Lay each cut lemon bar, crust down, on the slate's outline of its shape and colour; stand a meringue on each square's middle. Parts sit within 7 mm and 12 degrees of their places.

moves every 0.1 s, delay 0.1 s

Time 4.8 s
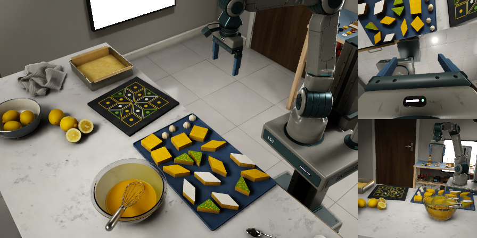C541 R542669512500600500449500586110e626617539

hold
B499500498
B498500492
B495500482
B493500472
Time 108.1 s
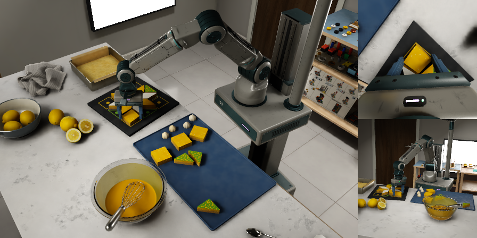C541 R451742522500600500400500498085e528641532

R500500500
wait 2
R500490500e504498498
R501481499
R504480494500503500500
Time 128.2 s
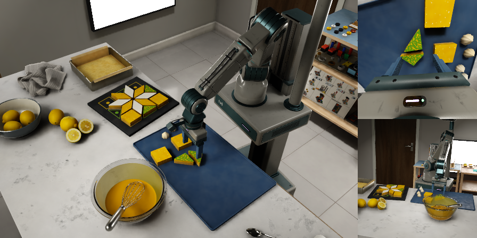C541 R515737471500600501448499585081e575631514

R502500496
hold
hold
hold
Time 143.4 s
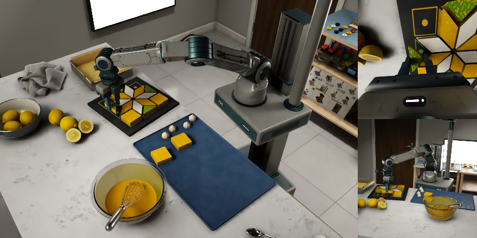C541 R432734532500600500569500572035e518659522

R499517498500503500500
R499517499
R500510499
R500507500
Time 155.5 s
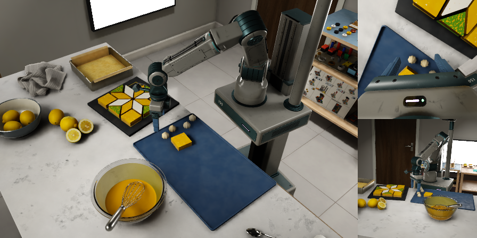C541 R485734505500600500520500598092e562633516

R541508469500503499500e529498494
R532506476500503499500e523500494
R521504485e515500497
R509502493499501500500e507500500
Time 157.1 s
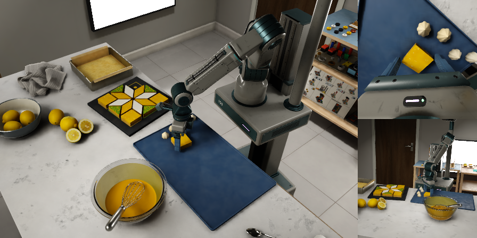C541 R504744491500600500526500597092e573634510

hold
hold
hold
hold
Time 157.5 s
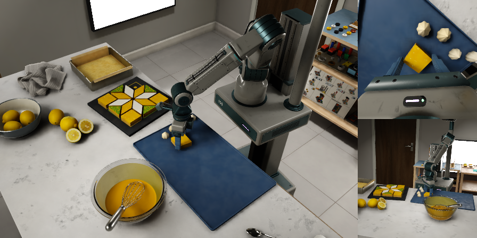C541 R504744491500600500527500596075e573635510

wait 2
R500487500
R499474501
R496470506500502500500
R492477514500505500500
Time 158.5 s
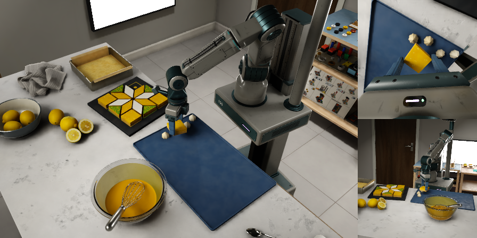C541 R498731500500600500539500592075e573629518

R474498546501518500500
R473498546501519500500
R473498546500519500500
R473499546500519500500
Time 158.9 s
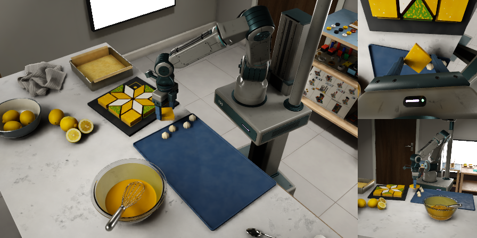C541 R487730519500600500562500578075e565631518

R473499547500519500500
R472499546500518500500e469511501
R473500546500518500500
R473500546501518500500
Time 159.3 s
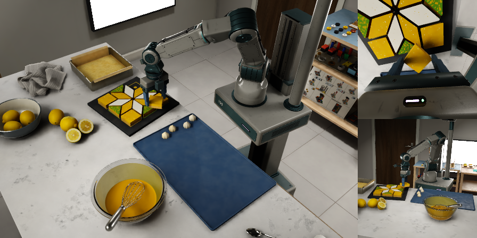C541 R475730538500600500581500559075e552634520

R473501546500519500500
R473501546500519501500
R473503546500519501500e464517511
R473505545501518500500
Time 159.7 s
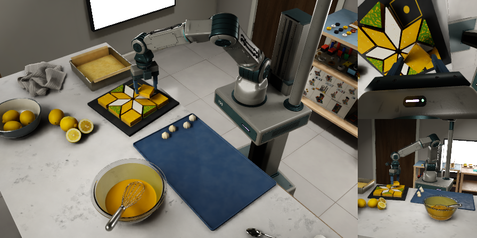C541 R464731557500600500594500535075e538639523

R474507544500518500500
R476506541500517500500
R482504532500513501500
R488503520500508501500
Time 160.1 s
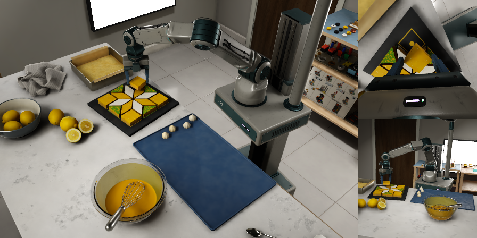C541 R453733576501600500600499509075e523647530

R495501509
hold
hold
hold
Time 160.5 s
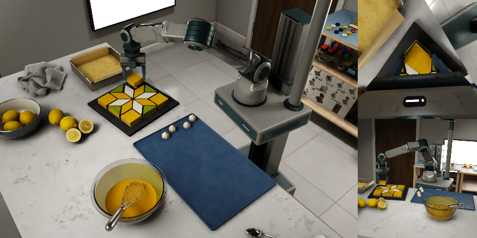C541 R450734581500600500600500502075e519649533

hold
hold
R499512500
R498523500500501500500e491513496
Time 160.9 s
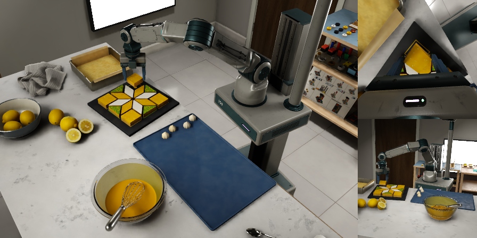C541 R450734581500600500600500502075e519649533

R499522500
R499512500
R500504500
R500502500500500500512
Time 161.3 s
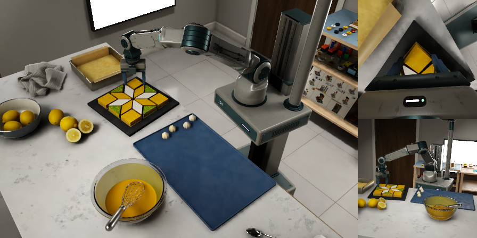C541 R449742581500600500600500501075e516653532

hold
hold
hold
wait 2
R500490500
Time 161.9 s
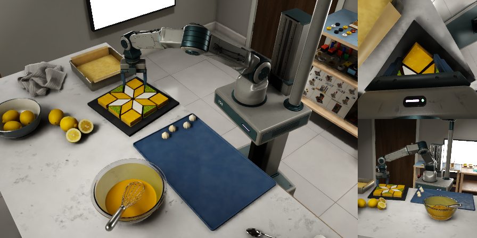C541 R449742581500600500600500501087e516654532

R501481499
R504479493500499500500
R507485485500498500500
R514490471500497500500
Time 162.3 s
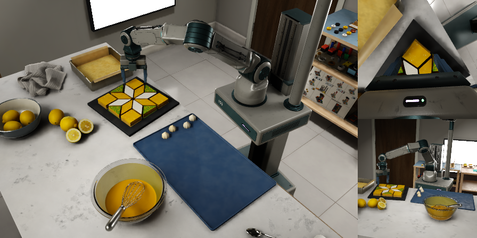C541 R450735579500600500600500502087e518651532

R520493458500496500460
R524496450500496500460e533489472
R524497449500496500466e534491472
R524498448500495499500e536492475
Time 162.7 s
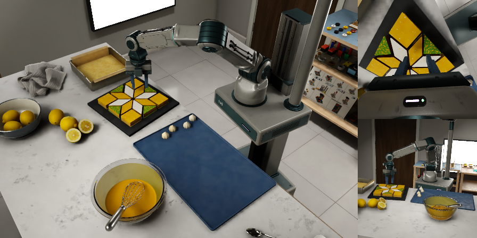C541 R459733562500600500600500507044e529645523

R525499448500495499500
R525500447500495500500
R525499448500496500500
R525501448500496500500e534497482
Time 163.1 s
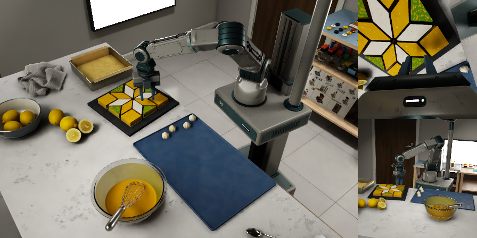C541 R469732540500600500599500514036e545642514

R524503448500495500500e532500482
R525506447500495499500e530502484
R525507448499495499500e528503486
R524508450499495500500
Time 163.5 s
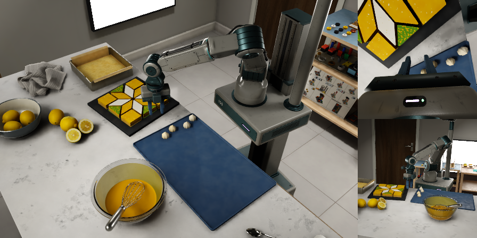C541 R480734519500600501598500521036e558641507

R522508453500496500500
R517507464500497500500
R510505477
R505502490
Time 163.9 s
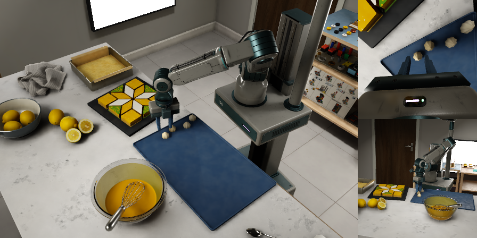C541 R488737501500600500597500526036e568643502

hold
hold
hold
R499505499
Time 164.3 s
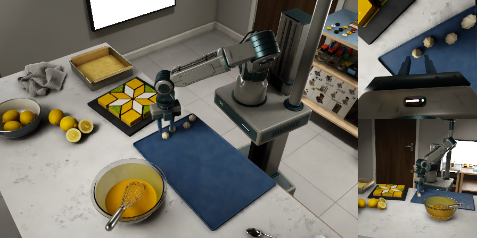C541 R489737500500600500597500526036e569643502

R499509498
R499513498
R499513500
R500512501
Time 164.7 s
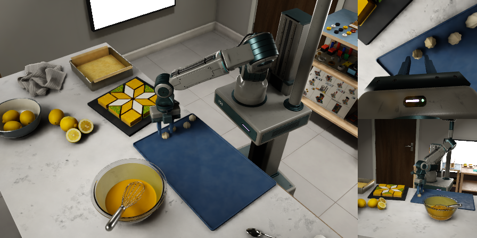C541 R489741499500600500597500526036e568645501

R500509500
R500505500
hold
hold
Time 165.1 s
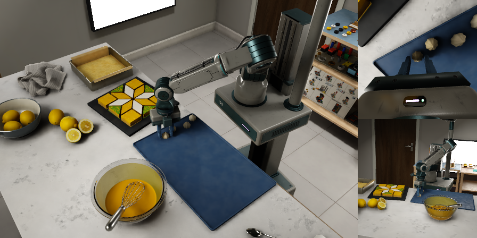C541 R488745499500600500597500526036e567646500

R500500500500499500488
hold
hold
hold
hold
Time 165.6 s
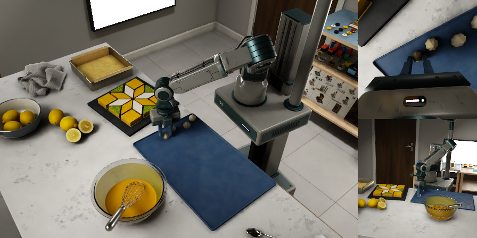C541 R488745499500600500596500527027e567646500

hold
hold
hold
R500486500e505497501
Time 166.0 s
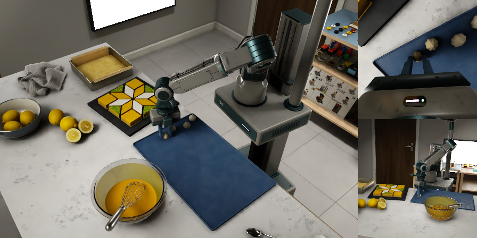C541 R488745499500600500596500527025e567646500

R499473501
R495470504
R489476508
R477483514
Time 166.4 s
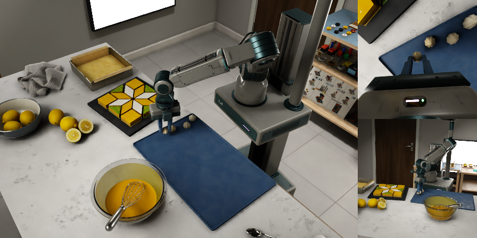C541 R488736500500600500596500527025e569643502

R468488520
R462493524
R461497525e464511504
R460500525
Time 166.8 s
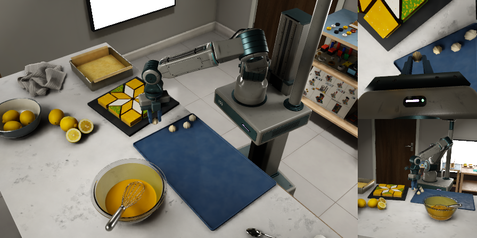C541 R476731507500600500596500527025e559643504

R460502525
R461502525
R465503523
R473503517
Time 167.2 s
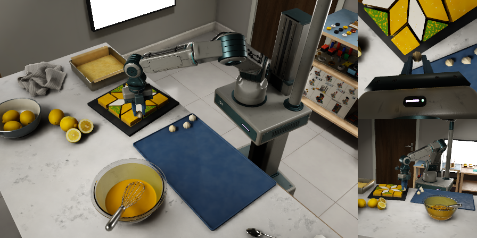C541 R459731517500600500596500527025e543649507

R483502511
R492500505
hold
hold
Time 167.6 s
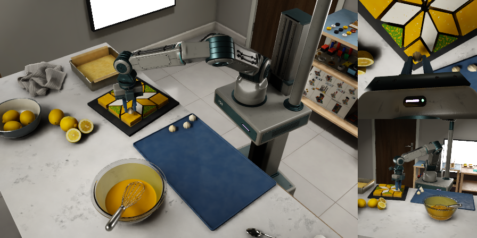C541 R451732523500600500596500527025e535652510

hold
hold
R501507500
R501514500
R500515500
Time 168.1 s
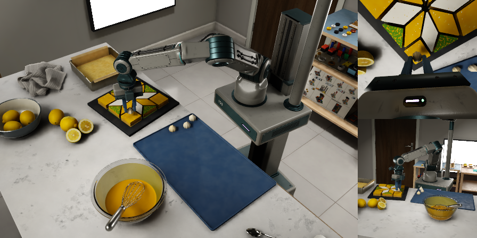C541 R451733522500600500596500527025e535652510

R499511500e498507495
hold
R501502500500500500508
hold
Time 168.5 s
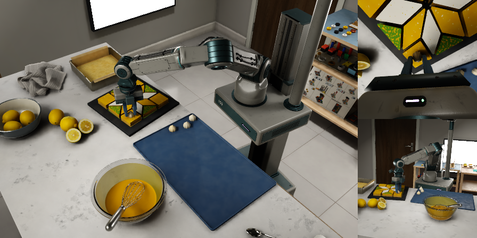C541 R451737522500600500596500527025e535654509

hold
hold
hold
hold
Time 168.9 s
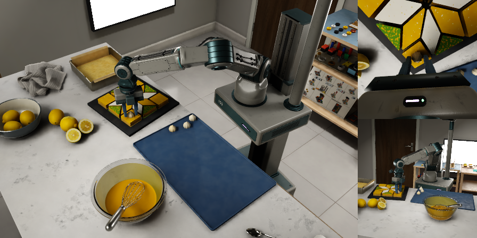C541 R451738522500600500596500527033e535654509

R500486500
R501474500
R506475498500499500500
R514486496500498500500
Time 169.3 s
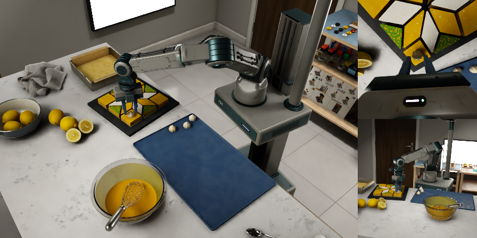C541 R452732522500600500596500527033e536652510

R526493492500496500500
R537495489500494500503
R544498487500492500500
R546503486500492499500e539484496
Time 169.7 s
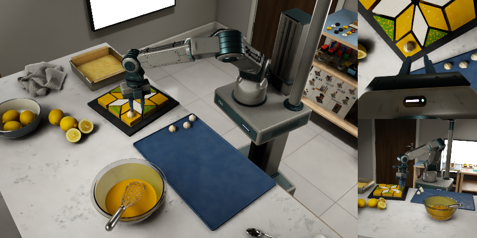C541 R461728520500600500595500532034e545645509

R546509487500492499500
R546514487501492500500
R545516487500492500500
R542516488500493499500
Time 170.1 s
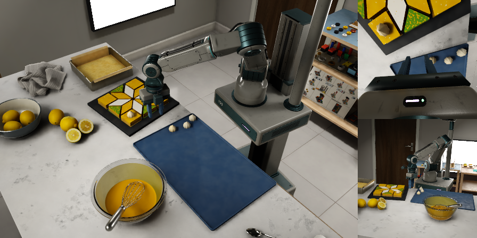C541 R480731514500600500590500543036e562639508

R532513491500495499500
R520508494500496500500
R510504497500498500500
hold
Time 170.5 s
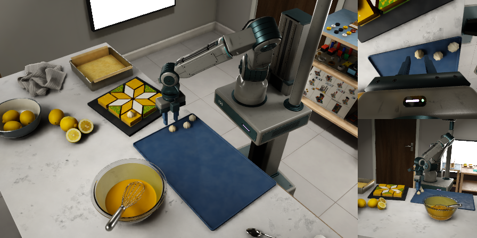C541 R494737510500600500586500550036e571635510

hold
hold
R501503499
R502507497
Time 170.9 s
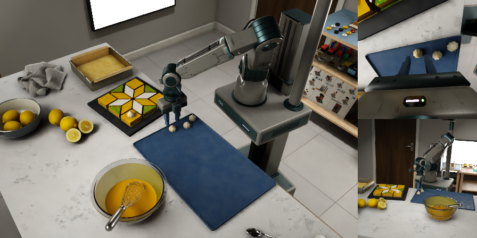C541 R495737510500600500586500551036e572635510

R501512498
R500514500
R500513500
R500510500e498506494
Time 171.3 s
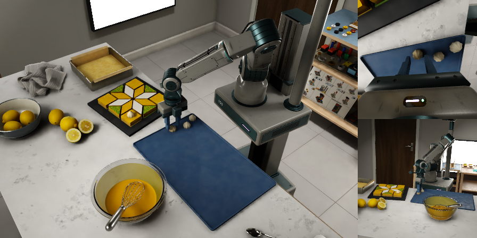C541 R496742509500600500586500551036e570637508

hold
R500502500
hold
R500500500500500500489
hold
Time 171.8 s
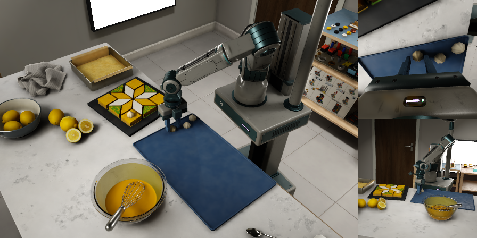C541 R496744509500600500586500551036e570638507

hold
hold
hold
hold
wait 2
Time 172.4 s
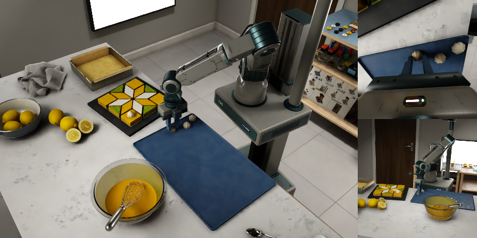C541 R496744509500600500586500551025e570638507

R500500500500500500504
hold
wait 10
R500500501500500500494
hold
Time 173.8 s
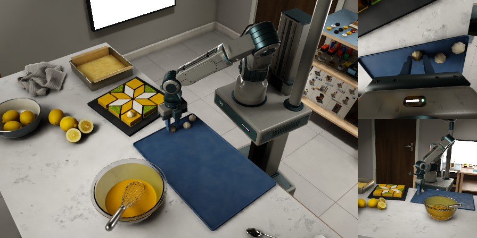C541 R496744509500600500586500551029e570638507

hold
hold
hold
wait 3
R500490500
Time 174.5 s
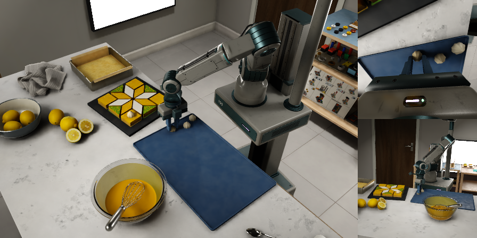C541 R496744509500600500586500551024e570638507

R500480501
R498473506
R495473513
R490478526
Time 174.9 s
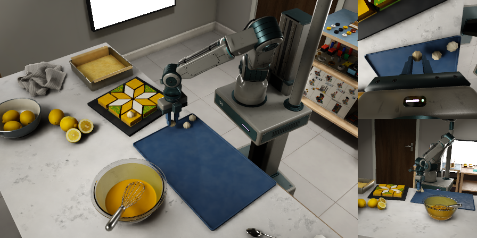C541 R495736511500600500586500551024e572635510

R486485537
R484492544e482494512
R483496546
R483500545
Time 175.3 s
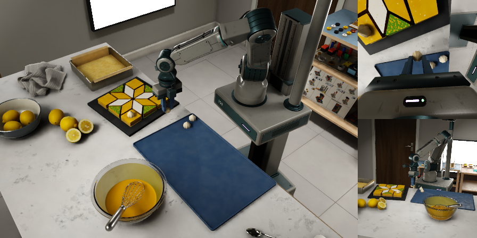C541 R489730526500600500586500551024e568631516

R483502545
R484503545
R485503542
R488502531e481504506
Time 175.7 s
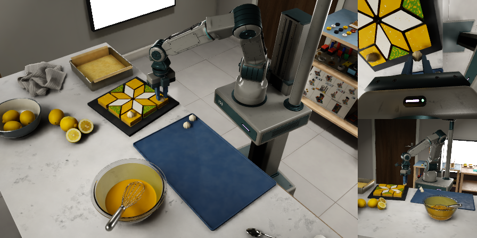C541 R482731545500600500586500551024e557630521

R492501520
R497500509
hold
hold
